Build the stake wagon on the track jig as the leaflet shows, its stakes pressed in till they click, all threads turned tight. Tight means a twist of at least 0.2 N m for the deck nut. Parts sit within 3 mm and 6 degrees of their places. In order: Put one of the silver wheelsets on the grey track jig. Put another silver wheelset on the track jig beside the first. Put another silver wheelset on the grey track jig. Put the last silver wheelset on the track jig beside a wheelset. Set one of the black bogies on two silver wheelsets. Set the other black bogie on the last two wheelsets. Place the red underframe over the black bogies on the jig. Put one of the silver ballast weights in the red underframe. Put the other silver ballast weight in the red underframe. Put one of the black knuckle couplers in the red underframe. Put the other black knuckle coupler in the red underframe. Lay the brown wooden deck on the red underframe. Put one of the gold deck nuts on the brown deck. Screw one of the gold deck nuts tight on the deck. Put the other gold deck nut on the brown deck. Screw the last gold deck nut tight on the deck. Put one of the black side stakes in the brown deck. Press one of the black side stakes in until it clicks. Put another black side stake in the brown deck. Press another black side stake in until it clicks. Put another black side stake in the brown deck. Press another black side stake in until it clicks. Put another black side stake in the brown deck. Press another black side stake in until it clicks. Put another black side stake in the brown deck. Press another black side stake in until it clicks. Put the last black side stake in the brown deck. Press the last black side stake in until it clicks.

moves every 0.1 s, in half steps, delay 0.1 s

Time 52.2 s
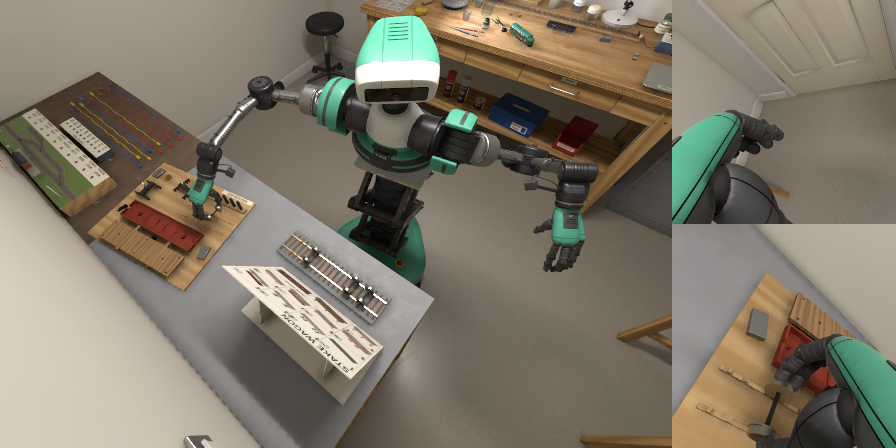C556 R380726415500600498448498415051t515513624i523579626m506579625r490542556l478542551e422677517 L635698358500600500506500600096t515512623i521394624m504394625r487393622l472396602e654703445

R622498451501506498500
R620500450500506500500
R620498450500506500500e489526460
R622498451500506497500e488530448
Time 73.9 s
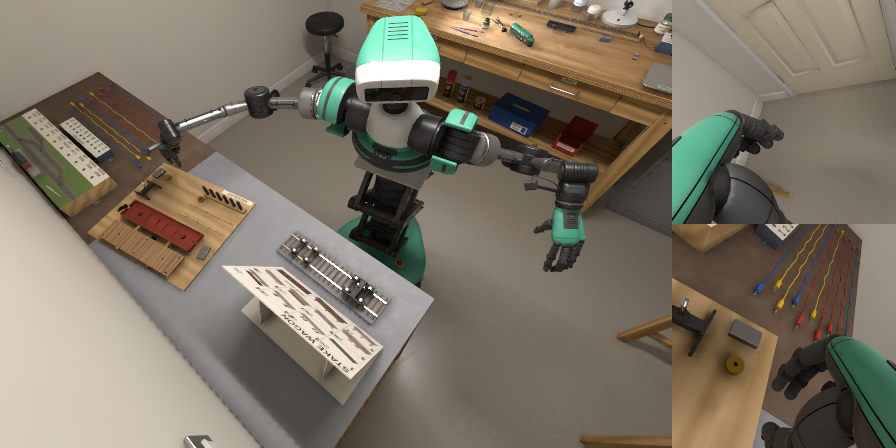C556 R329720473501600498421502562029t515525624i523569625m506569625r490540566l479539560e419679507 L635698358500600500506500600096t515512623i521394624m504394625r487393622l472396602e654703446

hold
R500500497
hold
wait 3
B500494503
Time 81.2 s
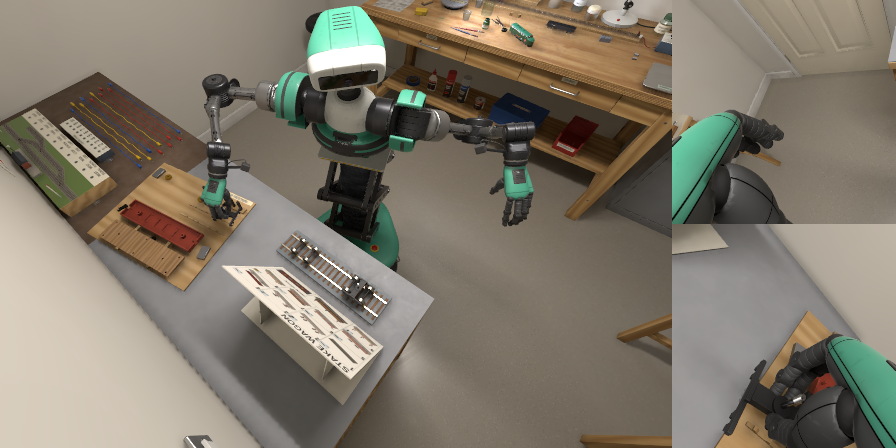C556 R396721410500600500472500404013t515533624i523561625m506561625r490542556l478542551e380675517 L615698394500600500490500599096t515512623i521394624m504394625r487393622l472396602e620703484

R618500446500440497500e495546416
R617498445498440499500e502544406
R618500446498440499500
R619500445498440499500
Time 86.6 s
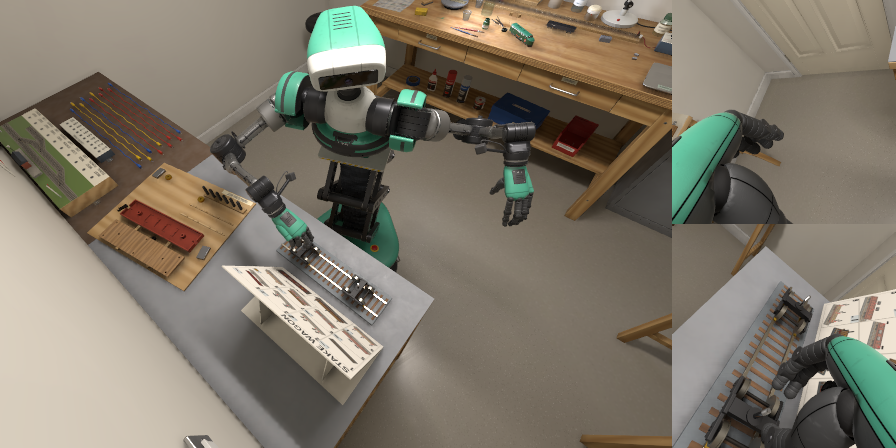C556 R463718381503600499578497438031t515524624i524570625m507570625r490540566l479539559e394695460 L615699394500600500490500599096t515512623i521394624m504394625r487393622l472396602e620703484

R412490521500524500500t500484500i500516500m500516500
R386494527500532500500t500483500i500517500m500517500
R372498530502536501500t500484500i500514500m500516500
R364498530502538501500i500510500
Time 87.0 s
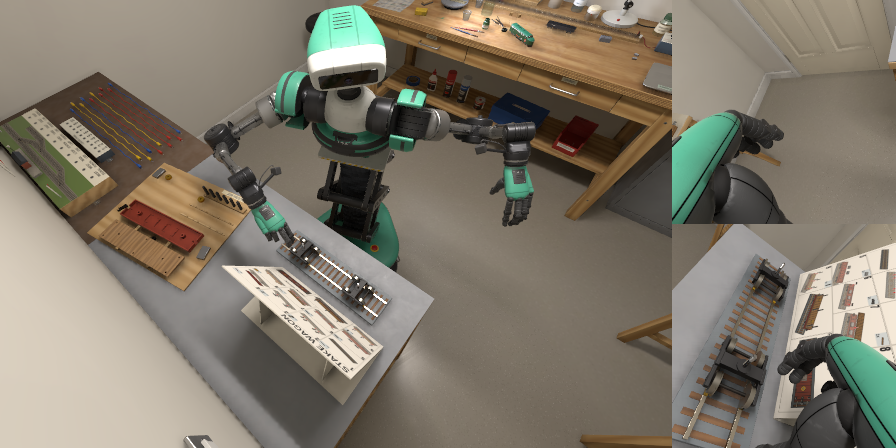C556 R444715385503600498565497424074t515503625i524592625m507592625r490540566l479539559e386692471 L615699394500600500490500599096t515512623i521394624m504394625r487393622l472396602e620703484

R366500531502538501500
R366500531502538501500
R366500531502538501500
R363498531500540500500
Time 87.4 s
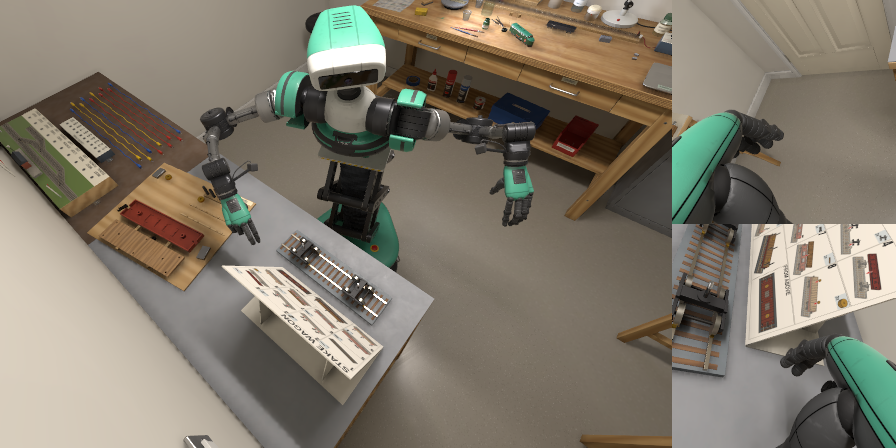C556 R420715390502600498546498411089t515495625i524599625m507599625r490540566l479539559e380688489 L615699394500600500490500599096t515512623i521394624m504394625r487393622l472396602e620703484

R363500531500540500500
R366498531502538501500
R366500531502538501500
R366498531502538501500
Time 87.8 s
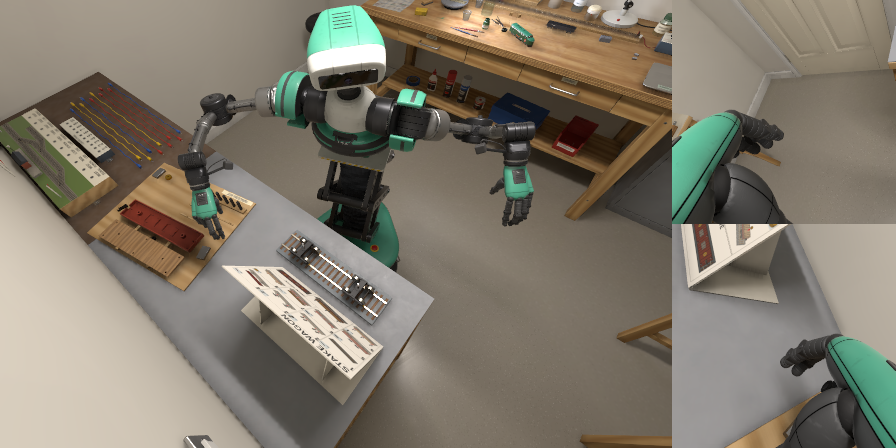C556 R393715396502600498520498402089t515495625i524599625m507599625r490540566l479539559e378683503 L615698394500600500490500599096t515512623i521394624m504394625r487393622l472396602e620703484

R365500532502538501500
R366502531500538500500
R366506531499540502500
R366514531500540503500
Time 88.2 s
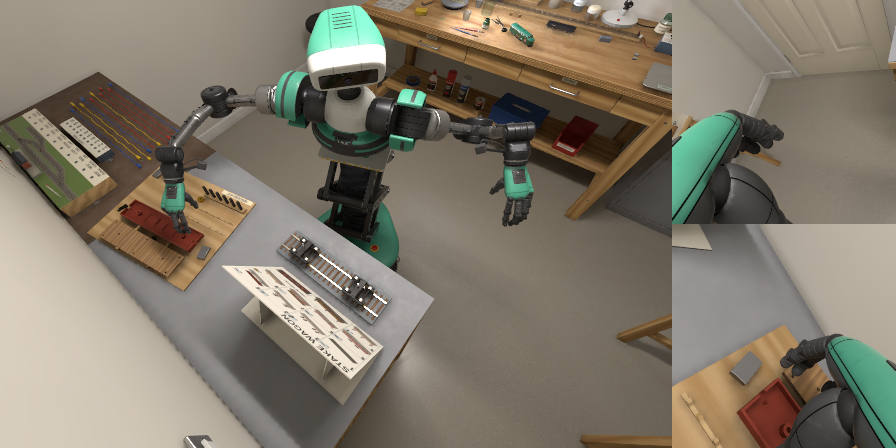C556 R366715402502600498494499400089t515495625i524599625m507599625r490540566l479539559e378679510 L615698394500600500490500599096t515512623i521394624m504394625r487393622l472396602e620703484

R367520529502538501500
R370532529502536501500e500504490
R378542527500534500500
R403550523500528503500
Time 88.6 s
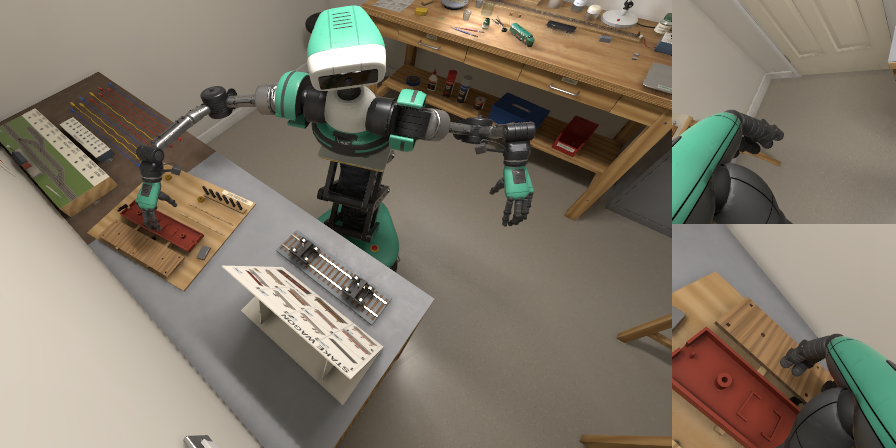C556 R336721409502600499465499406089t515495625i524599625m507599625r490540566l479539559e378679509 L615699394500600500490500599096t515512623i521394624m504394625r487393622l472396602e620703484

R432554516500520503500
R463544508500512503500
R483526503
R498512499
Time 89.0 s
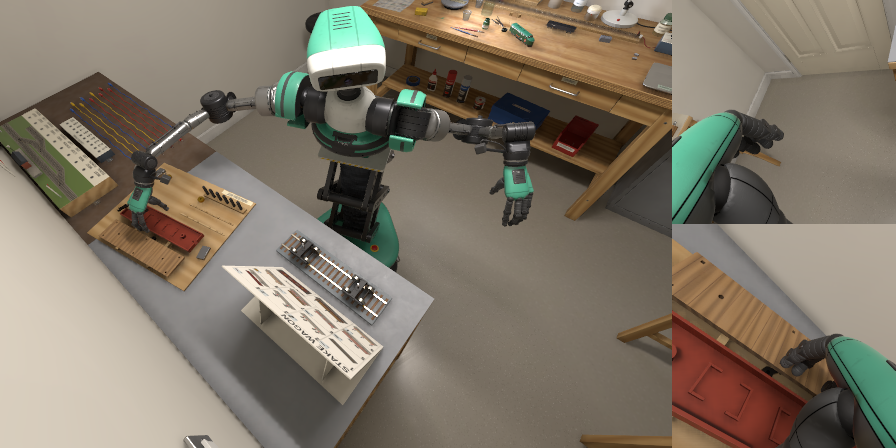C556 R324730412501600498453499412089t515495625i524599625m507599625r490540566l479539559e378682506 L615698394500600500490500599096t515512623i521394624m504394625r487393622l472396602e620703484

hold
hold
hold
R500506500
R502514501
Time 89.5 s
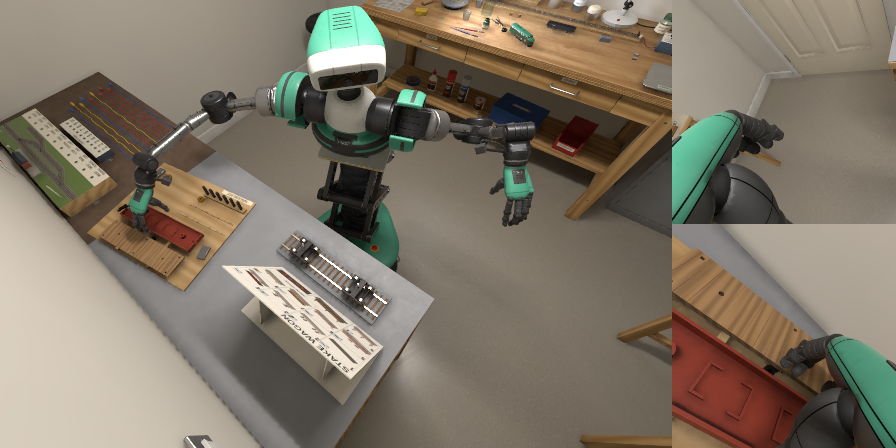C556 R324731412501600498453499412089t515495625i524599625m507599625r490540566l479539559e378682506 L615698394500600500490500599096t515512623i521394624m504394625r487393622l472396602e620703484

R502524501
R502528501
R502524501
R501514498
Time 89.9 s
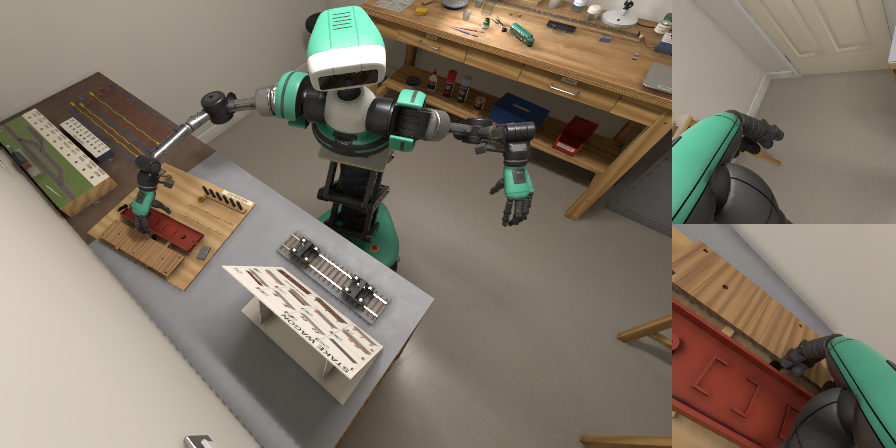C556 R324735412501600499453499412089t515495625i524599625m507599625r490540566l479539559e378683506 L615698394500600500490500599096t515512623i521394624m504394625r487393622l472396602e620703484

hold
R500502500
hold
hold
hold
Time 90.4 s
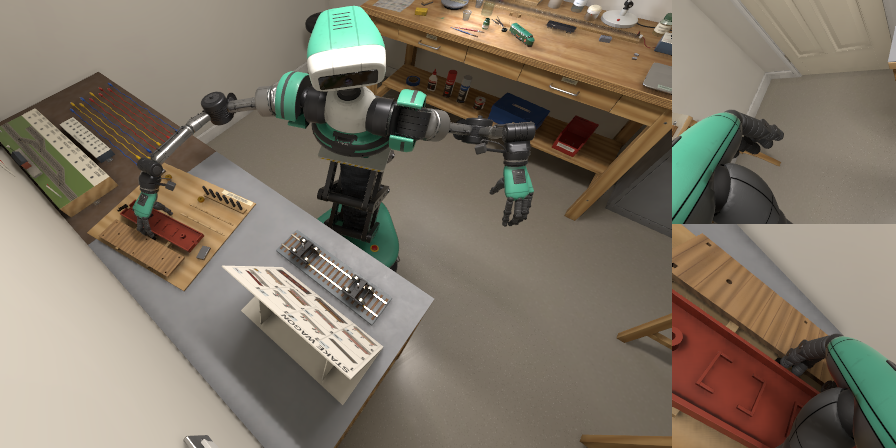C556 R324737412501600498453499412089t515495625i524599625m507599625r490540566l479539559e378683506 L615698394500600500490500599096t515512623i521394624m504394625r487393622l472396602e620703484

Rt500504500i500495500m500495500
hold
Rt500504500i500495500m500495500
Rt500504500i500495500m500495500
Rt500504500i500495500m500495500
Rt500499500i500499500m499500500
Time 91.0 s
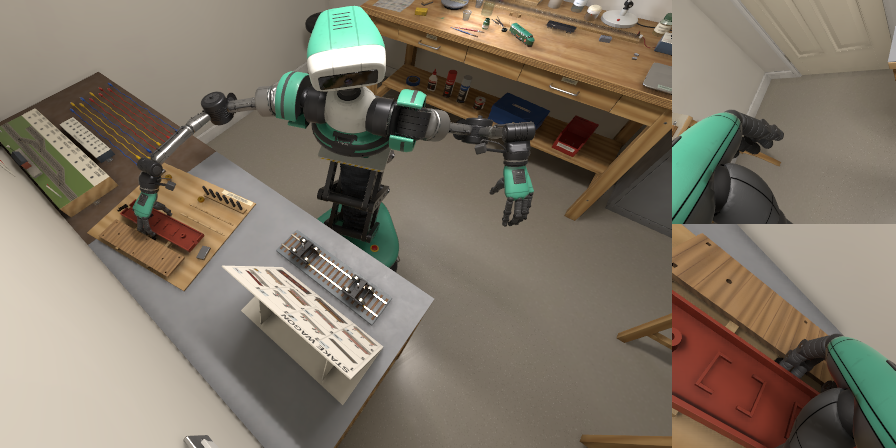C556 R324737412501600498453499412078t515500625i524593625m507593625r490540566l479539559e378683506 L615698394500600500490500599096t515512623i521394624m504394625r487393622l472396602e620703484

Rt500511501i500496501m500496500r500500499l500500499
Rt501524500i499490501m500490499r500500497l501500498
Rt502532498i499486500m500486498l501501497
Rt502530498i499485500r500500497
R500490500i499484500m500485499r500500497l501501498
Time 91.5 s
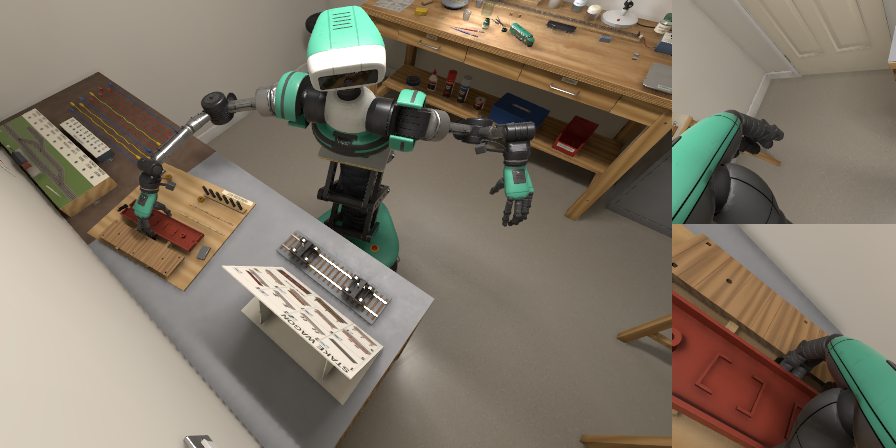C556 R324737412501600498453499412075t515502625i524592626m507592625r490540564l479539557e378683506 L615698394500600500490500599096t515512623i521394624m504394625r487393622l472396602e620703484

R503474500l500500498
R516454499r500500497l500500498
R537436496500502500500
R567428495t501530498m499485498r500501497l500501498
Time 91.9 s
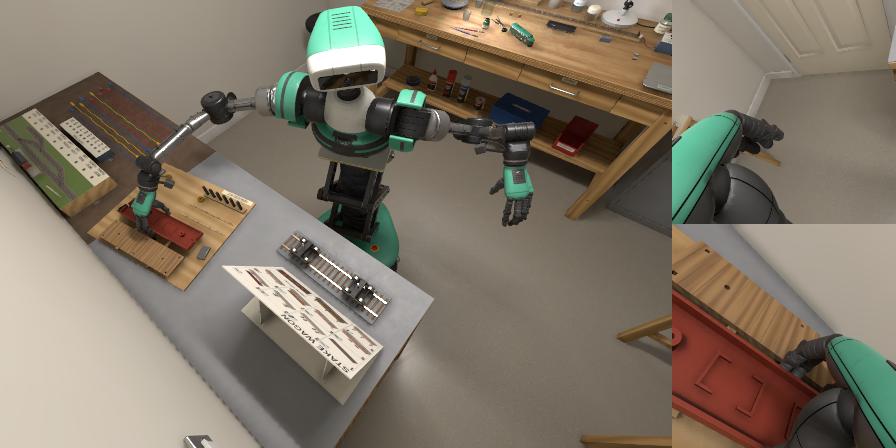C556 R325733412501600499453499412074t515502625i524591626m507592625r490540560l479540554e378682507 L615698394500600500490500599096t515512623i521394624m504394625r487393622l472396602e620703484

R596434492500502500500
R617446489500504500500
R627458486r500501498l500501498
R629468483501504498500
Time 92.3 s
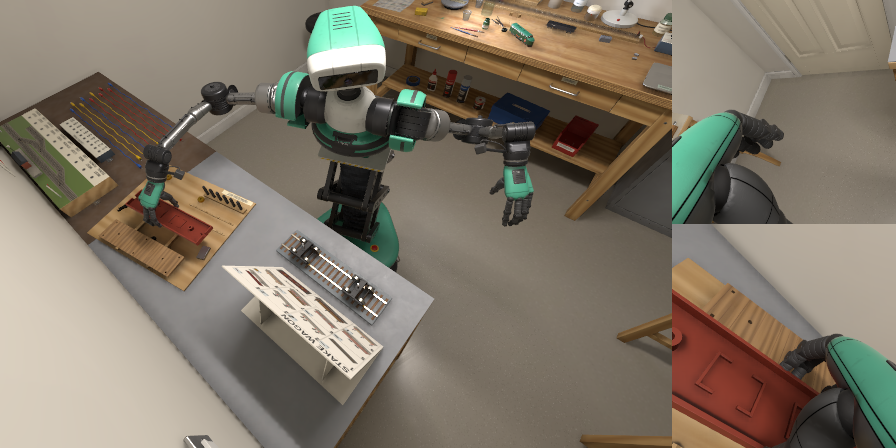C556 R342720410500600499451499413074t515502625i523591626m506591625r490541558l478541552e379677513 L615698394500600500490500599096t515512623i521394624m504394625r487393622l472396602e620703484

R630476481
R630482479500504497500
R631486477498504499500
R632490473
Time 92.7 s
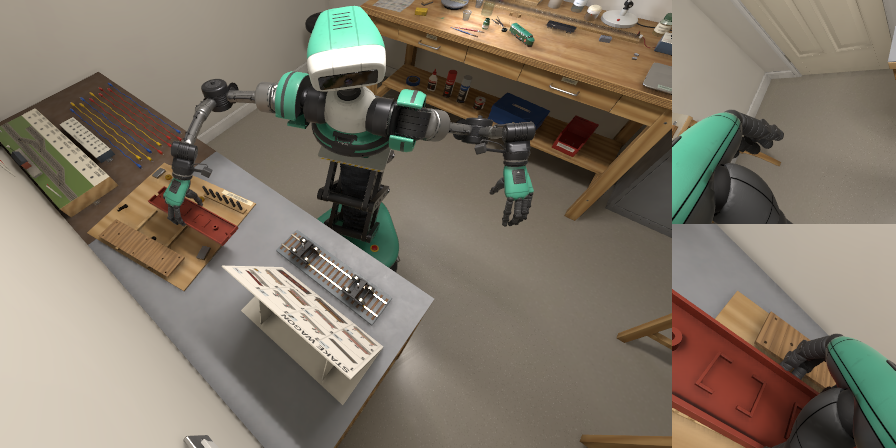C556 R364716408500600499449499414074t515502625i523591626m506591625r490542556l478542551e379676514 L615698394500600500490500599096t515512623i521394624m504394625r487393622l472396602e620703484

R632494473501502498500e494528442
R629496469501504498500
R629498466
R630500464500504500500
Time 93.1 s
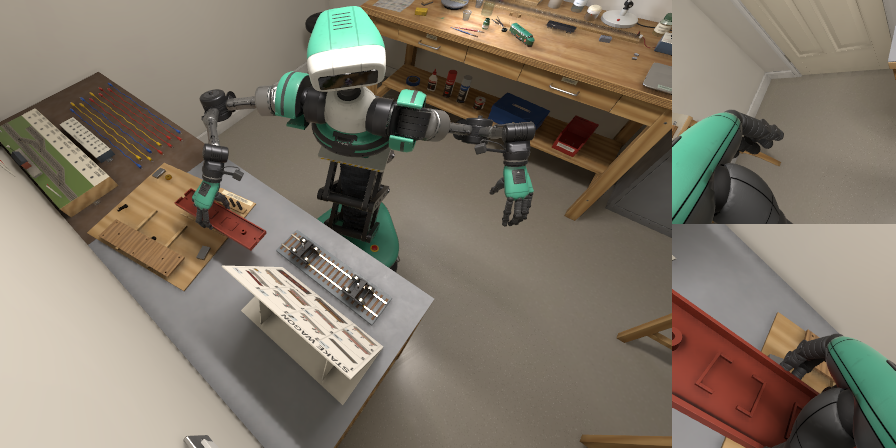C556 R393714402500600499447499415074t515502625i523591626m506591625r490542556l478542551e378681504 L615699394500600500490500599096t515512623i521394624m504394625r487393622l472396602e620703484

R628500463500504500500
R628500460501504498500e531532380
R626498456501504498500e542524378
R624498455500504500500e554520377
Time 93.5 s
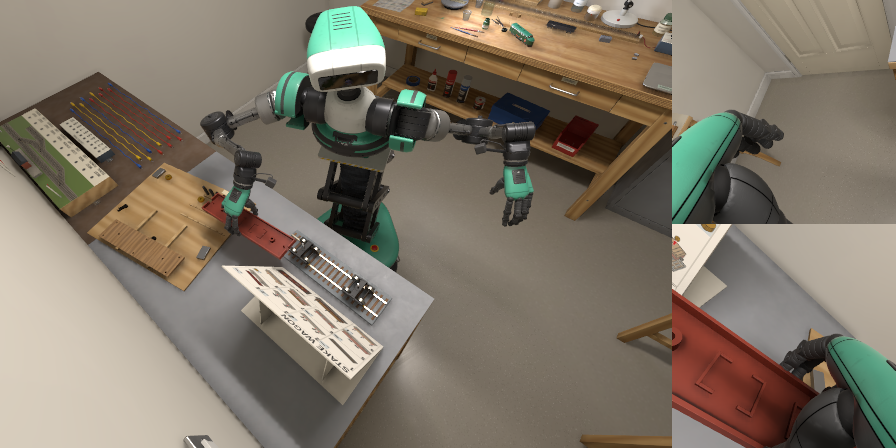C556 R416714396500600499444499417074t515502625i523591626m506591625r490542556l478542551e382690482 L615698394500600500490500599096t515512623i521394624m504394625r487393622l472396602e620703484

R624498452500504500500e567516381
R622498448500504500500t500530498r500501500e576510385
R622498444e577482393
R621500443500504500500e578454403
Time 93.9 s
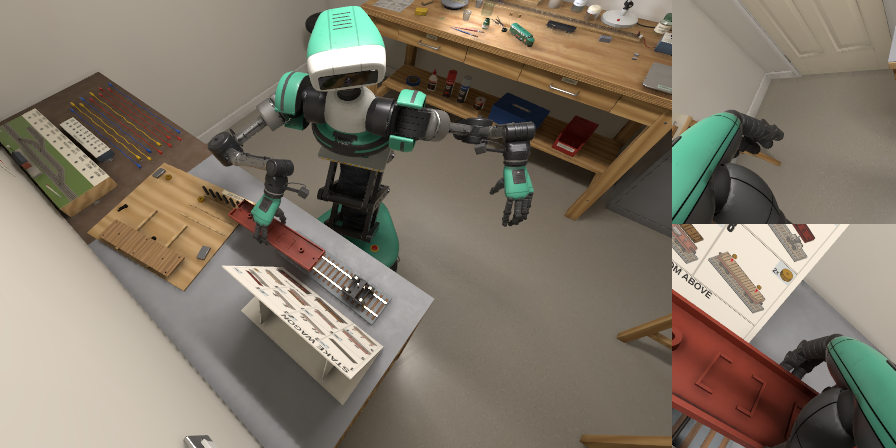C556 R441714387500600499442500419074t515502625i523591626m506591625r490542556l478542551e395693458 L615698394500600500490500599096t515512623i521394624m504394625r487393622l472396602e620703484

R617496441498504499500e585450413
R617496438498504499500e594450422
R616500435498504499500e604450429
R602502437e598452444
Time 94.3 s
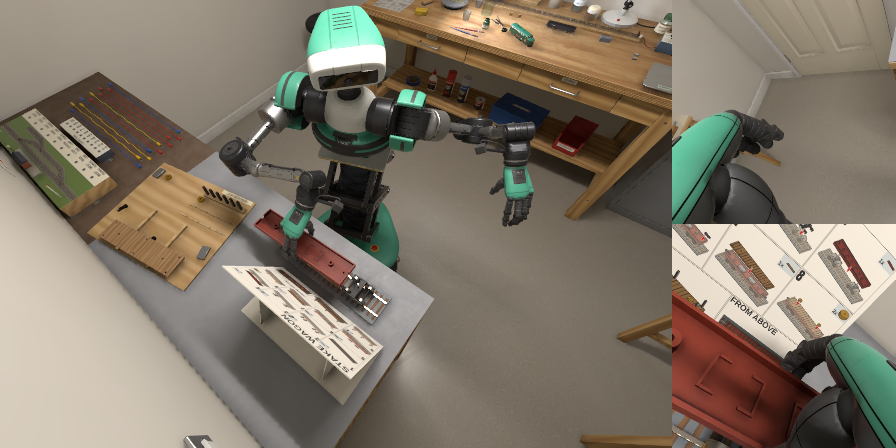C556 R467714374500600500439500420074t514502625i523591626m506591625r490543556l478542551e412684439 L615698394500600500490500599096t515512623i521394624m504394625r487393622l472396602e620703484

R583508448498502499500e586474460
R554512465500502497500e560492476
R524516483
R505514493
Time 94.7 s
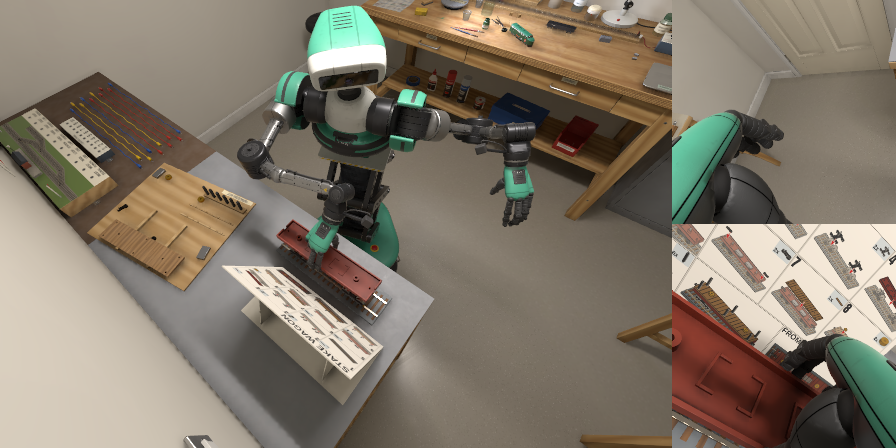C556 R484715364499600500438499422074t514502625i523591626m506591625r490543556l478542551e429678431 L615699394500600500490500599096t515512623i521394624m504394625r487393622l472396602e620703484

hold
hold
hold
hold
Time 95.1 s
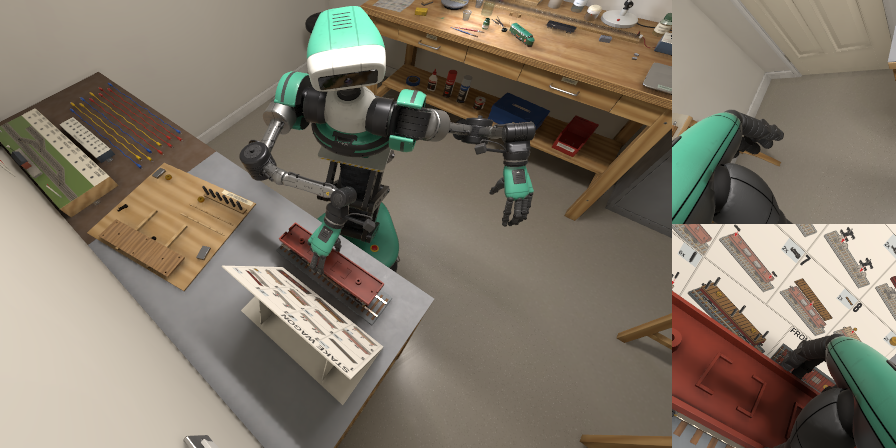C556 R486718362500600500437500422074t514502625i523591626m506591625r490543556l478542551e430679430 L615699394500600500490500599096t515512623i521394624m504394625r487393622l472396602e620703484

hold
R499498502
hold
hold
R499498502
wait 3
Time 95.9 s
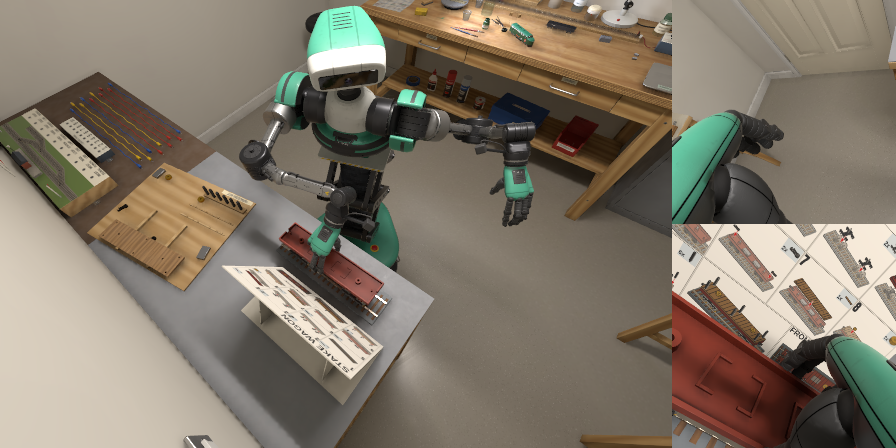C556 R485718363501600500437500422074t514502625i523591626m506591625r490543556l478542551e430679431 L615699394500600500490500599096t515512623i521394624m504394625r487393622l472396602e620703484

R502504501500502503500
R502508501
R502508501
R500506500
R499504502
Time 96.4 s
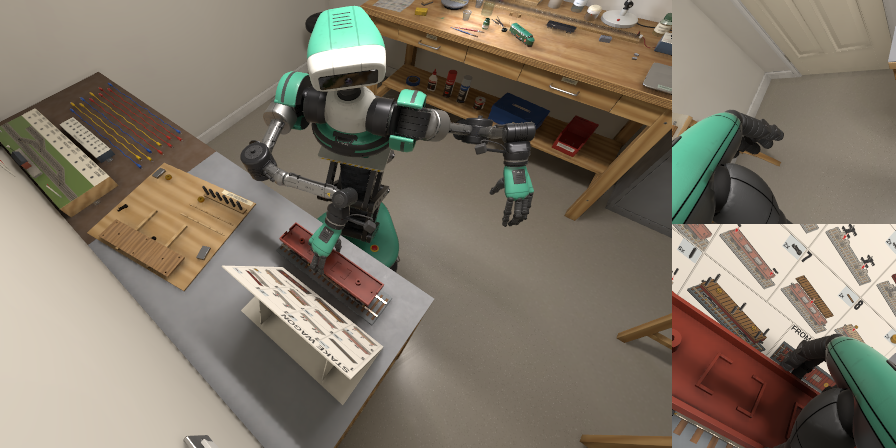C556 R486719363499600500437499422074t514502625i523591626m506591625r490543556l478542551e431679430 L615699394500600500490500599096t515512623i521394624m504394625r487393622l472396602e620703484

R499504502
R500506500
R500508500
R502506501
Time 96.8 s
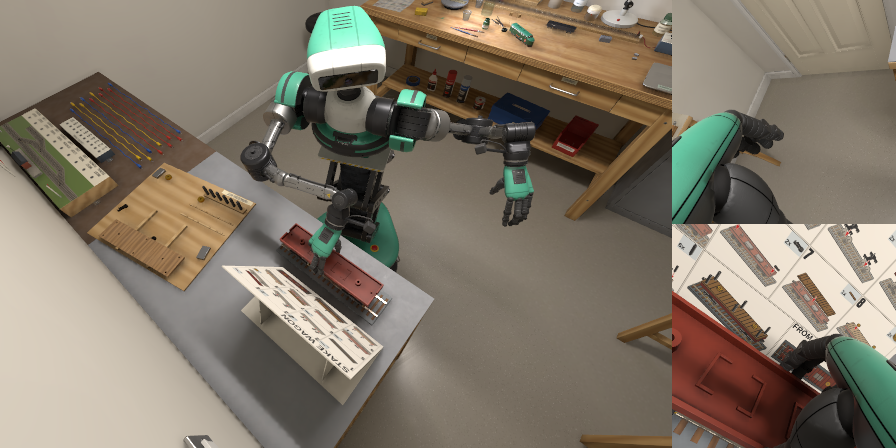C556 R486720363499600500437499423074t514502625i523591626m506591625r490543556l478542551e430680430 L615699394500600500490500599096t515512623i521394624m504394625r487393622l472396602e620703484

hold
hold
hold
R500504500
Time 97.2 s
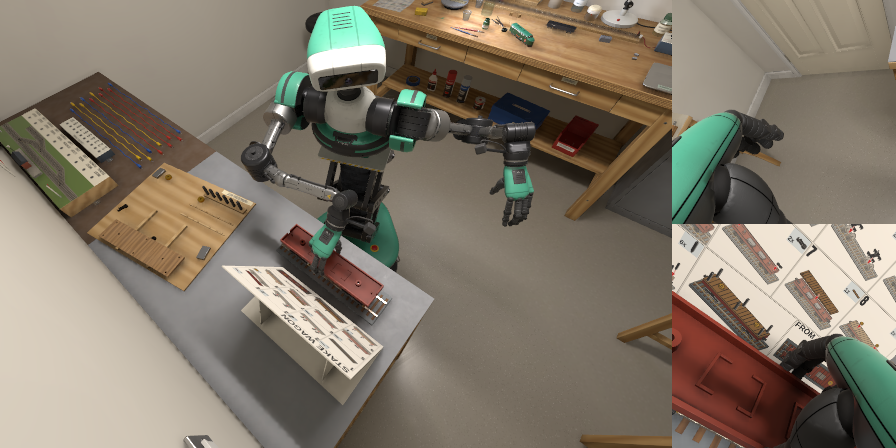C556 R486721363499600500437499423074t514502625i523591626m506591625r490543556l478542551e431681430 L615699394500600500490500599096t515512623i521394624m504394625r487393622l472396602e620703484

R500512500t502530498m500485499
R499518502
R499520502
R500520500
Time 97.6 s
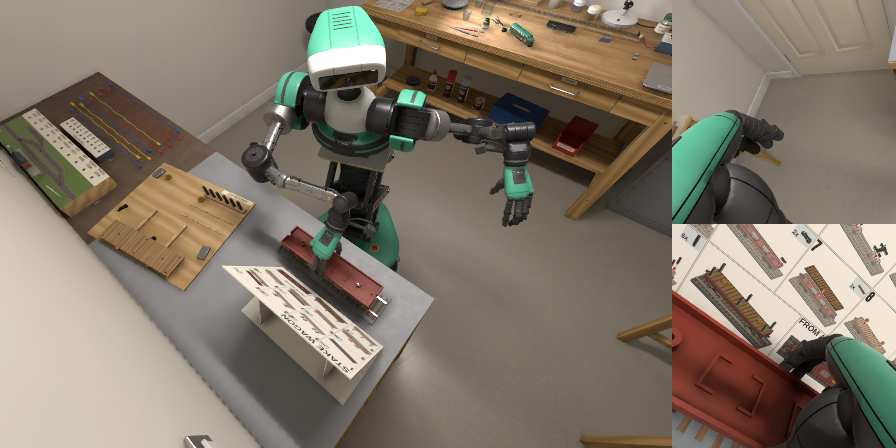C556 R486724363499600500437499423074t514502625i524591626m506592626r490543556l478542551e431682431 L615699394500600500490500599096t515512623i521394624m504394625r487393622l472396602e620703484

R500520500
R500514500
R499508502
hold
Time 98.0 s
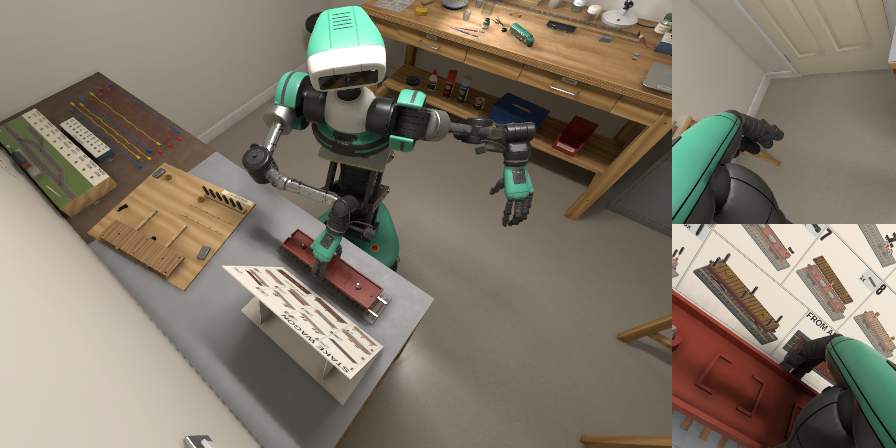C556 R486728363499600500437500423074t514502625i524591626m506592626r490543556l478542551e431684431 L615699394500600500490500599096t515512623i521394624m504394625r487393622l472396602e620703484

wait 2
R500500500t501518500i499491500m500491499
Rt500503500i500498500m500498500
Rt500499500i500501500m500501500
R500500500t500499500i500502500m500502500
Rt500499500i500502500m500502500
Rt500498500i500502500m500502500
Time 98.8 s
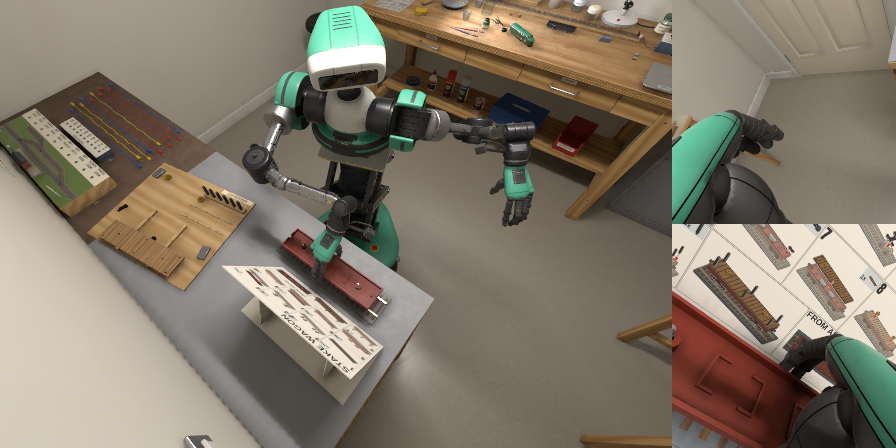C556 R486728363499600500437499423078t514500624i524593625m506593626r490543556l478542551e430684431 L615699394500600500490500599096t515512623i521394624m504394625r487393622l472396602e620703484

Rt500496500i500504500m500505500r500499502l500499502
Ri500504500r500497504l500499503
Rt501498500r500498506l501497504
Ri500501500r500499504l501499505
R500498500
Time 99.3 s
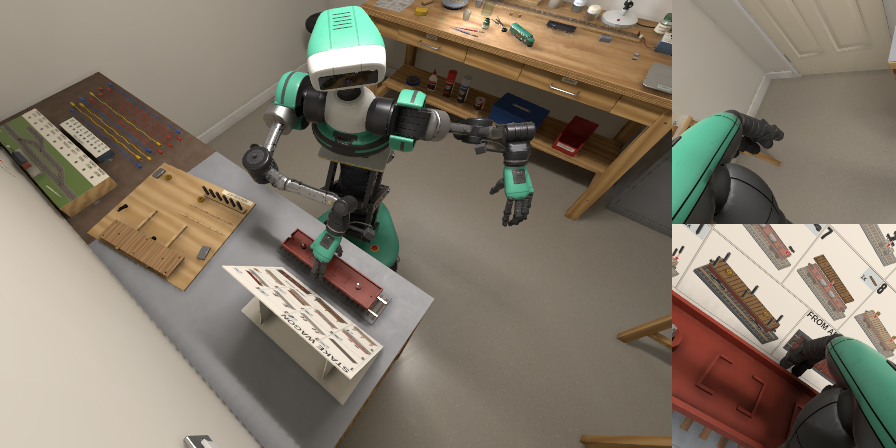C556 R486728363499600500437499423088t514496624i524598625m507598626r490540559l478540553e430684431 L615699394500600500490500599096t515512623i521394624m504394625r487393622l472396602e620703484

R500492500r500500502l500500503
R500484500r500500502
R500476500r500500502l500500502
R499472502r500500502
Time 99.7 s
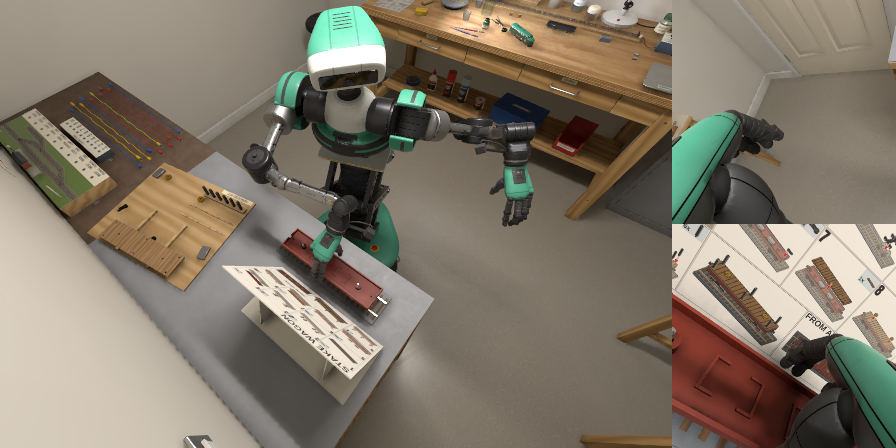C556 R486727363499600500437499423088t515495624i524599625m507599626r490540564l478539558e431683431 L615699394500600500490500599096t515512623i521394624m504394625r487393622l472396602e620703484

R499474502r500500502
R500480500
Re498488499
R500496500
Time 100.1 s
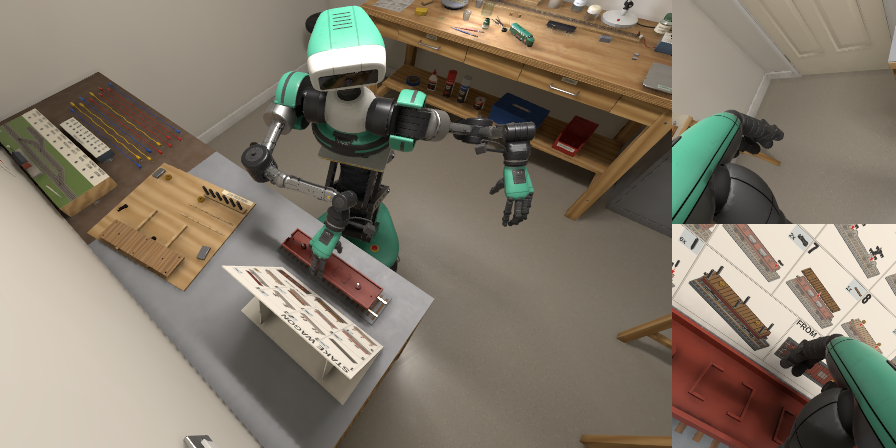C556 R486722363499600500437499423088t515495624i524599625m507599626r490540566l478539559e430682431 L615699394500600500490500599096t515512623i521394624m504394625r487393622l472396602e620703484

hold
hold
hold
Rt500499500i499501500m500497500
Rt500497500i497503500m498480495
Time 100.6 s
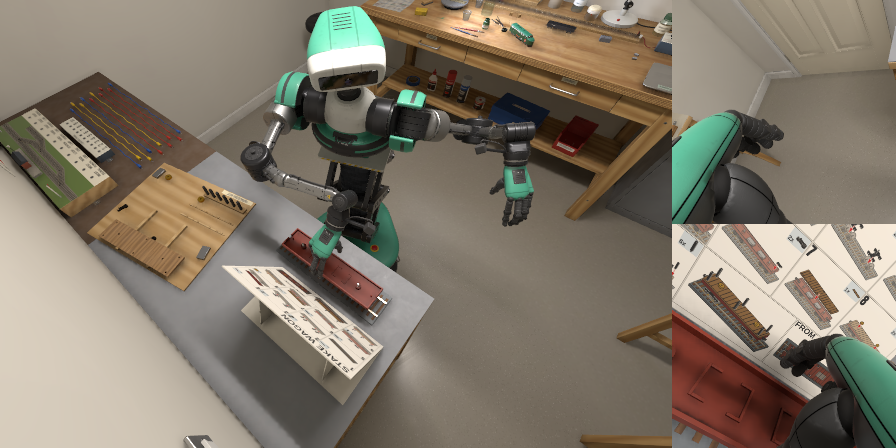C556 R486721363499600500437499423088t515495624i524599625m507599626r490540566l478539559e430680430 L615698394500600500490500599096t515512623i521394624m504394625r487393622l472396602e620703484

Rt500495499i494505499m498456478
Rt500494499i493505499m500455460
Rm502472459
Rm501489477
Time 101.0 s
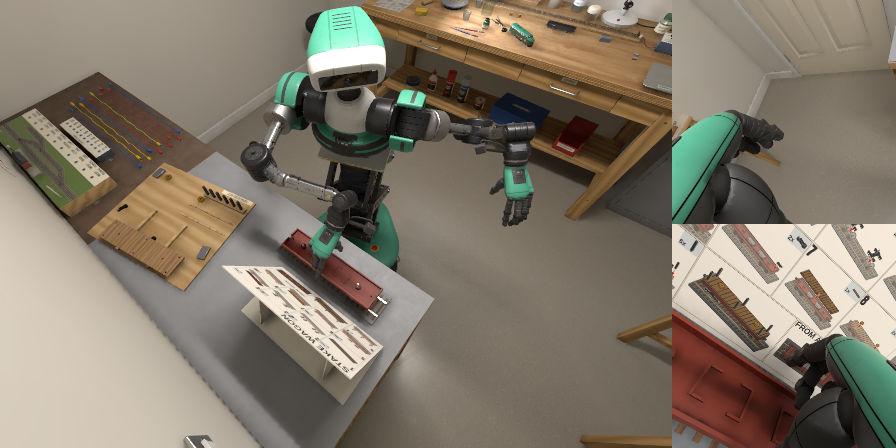C556 R486722363499600500437499423074t515489623i517605624m505550593r490540566l478539559e430680430 L615699394500600500490500599096t515512623i521394624m504394625r487393622l472396602e620703484

Rm500497492
Rm500498495
hold
hold
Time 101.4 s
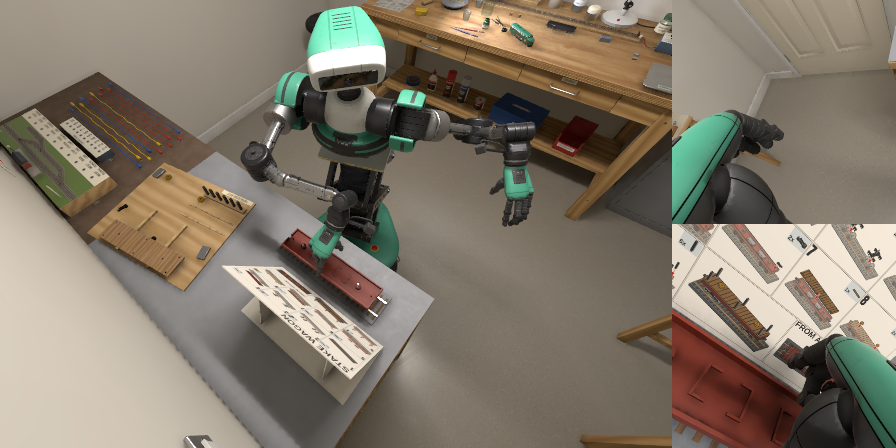C556 R486722363499600500437499423071t515488623i516603625m506544576r490540566l478539559e430680430 L615699394500600500490500599096t515512623i521394624m504394625r487393622l472396602e620703484

hold
hold
R492488501500502497500t500504501i500499500
R478476504500506497500t500512502i499493501
R450470509500514500500t500516501i499489500
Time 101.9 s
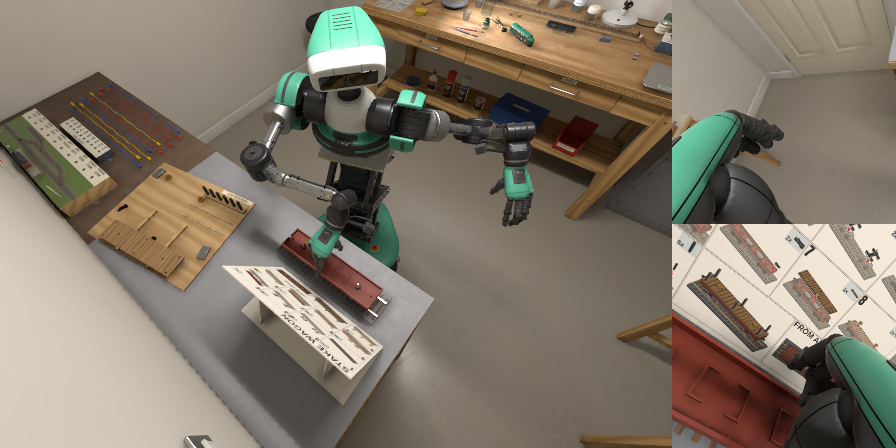C556 R485720363500600500436500423067t515490623i516600625m506543575r490540566l478539559e430680431 L615699394500600500490500599096t515512623i521394624m504394625r487393622l472396602e620703484

R422472514502522501500t500513500i500492499e451470517
R397480518500530500500t500510500e434452527
R380488521500534500500t500511500i500493499e427456534
R373496524501536498500t500513500i500488500e428480540
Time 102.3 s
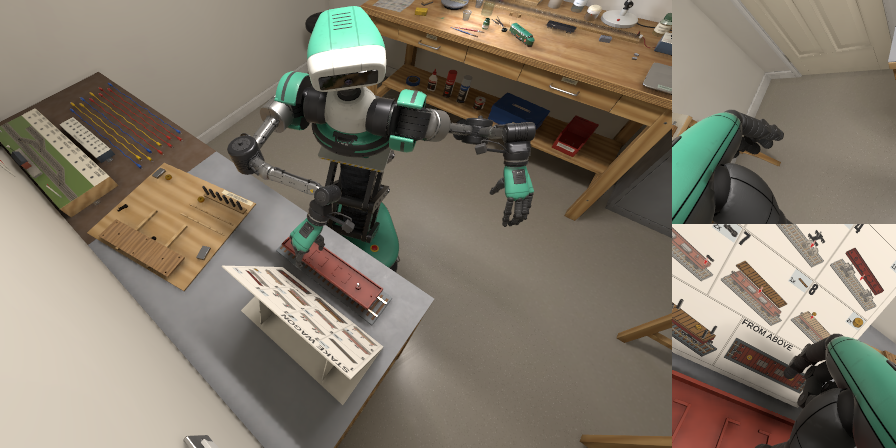C556 R469716366500600499424500434044t515507624i515589625m506543575r490540566l478539559e421675434 L615698394500600500490500599096t515512623i521394624m504394625r487393622l472396602e620703484

R373500524503536500500t500510500i500487500e431494542
R375498522500536500500t500502500i500496500m500500499e437482544
R375500522502536501500t501511498i501488499m500500497r500500498l501500498e445482544
R373498521500536500500t500501500i500497500m500501500r499500500l501500500e448490546
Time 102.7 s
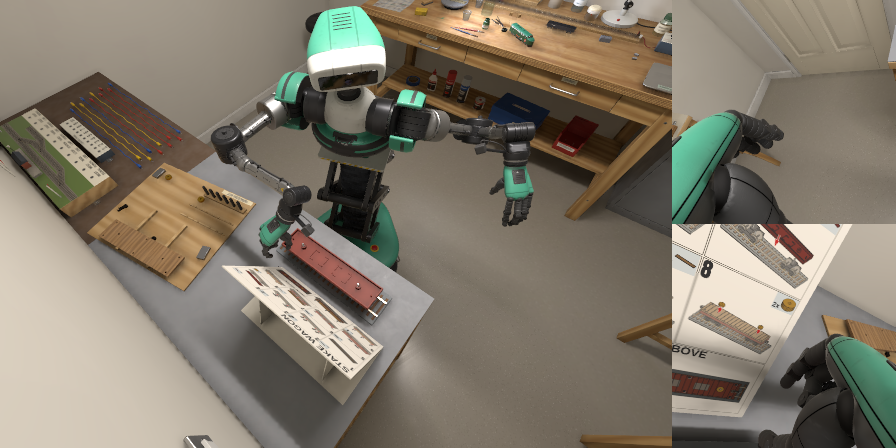C556 R443715370501600499411500455028t515518624i515577625m506543574r490540566l478539559e407671442 L615699394500600500490500599096t515512623i521394624m504394625r487393622l472396602e620703484

R373500524500536500500t500506499i500492499m500501500e455500544
R373506524500536500500t499496501i499503501m500500502r500500501l500500501e457504543
R375506522502536501500m500500501e463504542
R375512522502536501500e467508540
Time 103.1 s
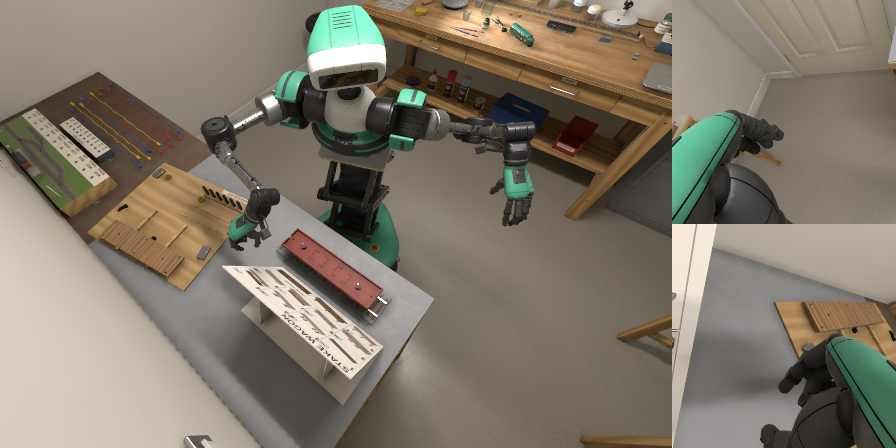C556 R418716374501600499402501478022t515521624i515573625m506544574r490540566l479539559e397670452 L615698394500600500490500599096t515512623i521394624m504394625r487393622l472396602e620703484

R375514522500536500500t500499500e471508534
R376522523500536500500e475510532
R379528523500534500500e480512528
R383538521500534500500e487514522
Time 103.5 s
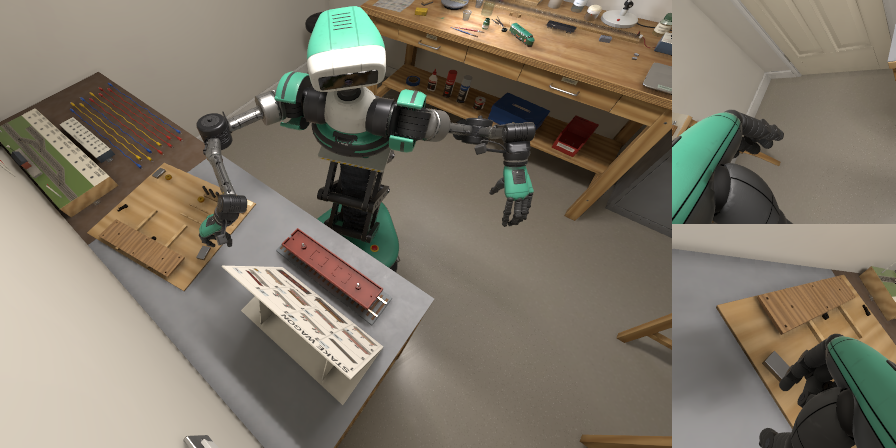C556 R393719378501600499400502503025t515519624i515575626m506544574r490540566l479539559e391672459 L615699394500600500490500599096t515512623i521394624m504394625r487393622l472396602e620703484

R390552521500532500500e490520518
R415558516499524502500e494522508
R443556511499516502500
R471540504499508502500
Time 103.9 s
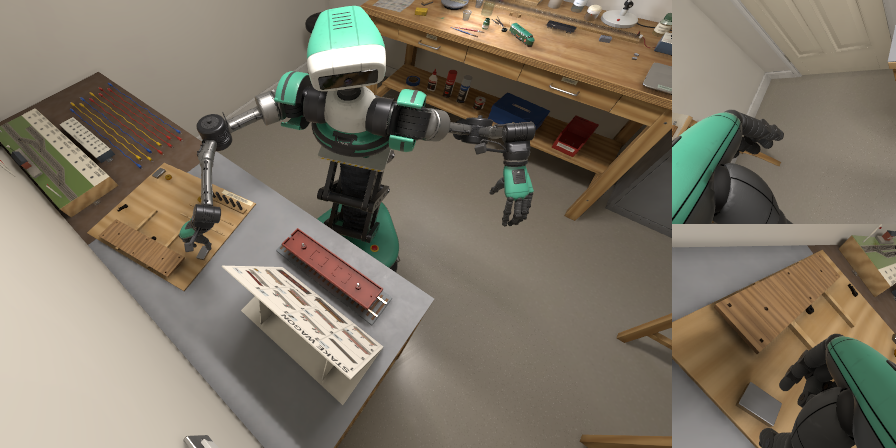C556 R374730382502600499403502522025t515519624i515575626m506544574r490540566l479539559e389676462 L615699394500600500490500599096t515512623i521394624m504394625r487393622l472396602e620703484

R486526502
hold
R502504501
hold
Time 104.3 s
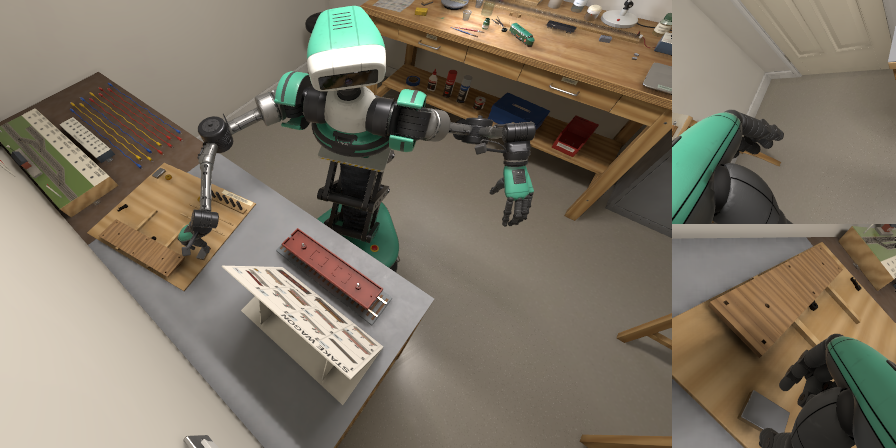C556 R371734382501600498403502525025t515519624i515575626m506544574r490540566l479539559e389678462 L615698394500600500490500599096t515512623i521394624m504394625r487393622l472396602e620703484

hold
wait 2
R502504501500502500500
R502512501
R503520500502502501500
